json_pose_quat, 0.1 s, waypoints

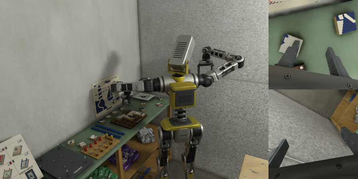R 313 -344 369, 0 0 -100, 0 100 0, 110. L 519 384 61, 29 13 -95, 41 -91 0, 56. Base. Camera -1419 471 920, 93 -9 -35, -11 -99 -6
{"right": {"position": [0.313, -0.344, 0.369], "rotation": [0.000, 0.001, 1.000, 0.000], "gripper": 0.110}, "left": {"position": [0.519, 0.384, 0.061], "rotation": [0.035, -0.965, -0.208, -0.158], "gripper": 0.056}, "base": [0.000, 0.000, 0.000]}

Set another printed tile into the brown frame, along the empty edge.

{"left": {"position": [0.604, 0.351, 0.057], "rotation": [0.093, -0.884, -0.410, -0.205]}}
